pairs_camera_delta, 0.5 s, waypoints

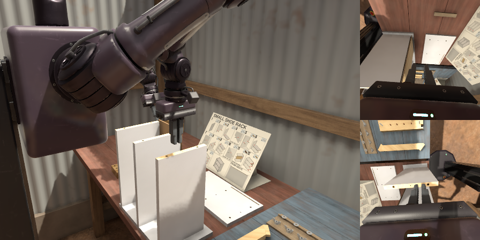R -11 57 798, 0 95 30, -80 18 -57, 7. L -95 -6 1257, 30 94 -16, 84 -18 52, 20. Base. Camera 711, 1 -95 -31

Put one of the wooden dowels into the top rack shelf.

R: position x=+0 y=+0 z=+0 grip=+1 | L: position x=-100 y=+132 z=+96 rotation rx=+18.6 ry=-3.1 rz=+12.2 | base forward=+0 left=+0 turn_left=+0.0
